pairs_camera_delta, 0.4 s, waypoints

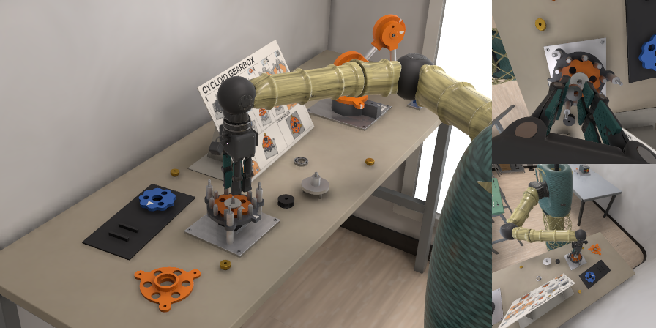R -21 45 1679, 0 86 52, -52 -44 73, 25. Base. Camera 1888, 1 -86 -51

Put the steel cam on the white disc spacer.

position x=-9 y=+13 z=+12 rotation rx=+0.4 ry=-6.6 rz=-3.2 grip=-23 | base forward=+0 left=+0 turn_left=+0.0
